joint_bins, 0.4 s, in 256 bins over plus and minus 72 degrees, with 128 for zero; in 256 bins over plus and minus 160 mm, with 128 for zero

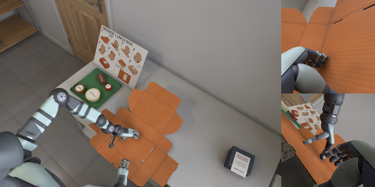R joints 39 46 60 123 -70 20 -153, 373 -62 22, 58 35 -74, 64 36 68, 62, tips 13 1 104, 17 76 106, 3 75 105, -10 76 102. L joints 99 19 46 97 16 19 -58, 516 23 12, 3 -2 -100, -77 64 -4, 81, tips 12 11 103, 18 -89 104, 3 -89 105, -11 -90 102. Torso joints 685. Base. Camera 199 -331 1166, 44 37 -82, 64 -77 0

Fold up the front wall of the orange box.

139 133 129 144 135 145 125 148 127 129 128 128 128 128 128 128 128 128 128 128 128 128 128 128 128 128 128 255 129 126 129 128 128 128 129 128 128 128 128 128 128 128 128 128
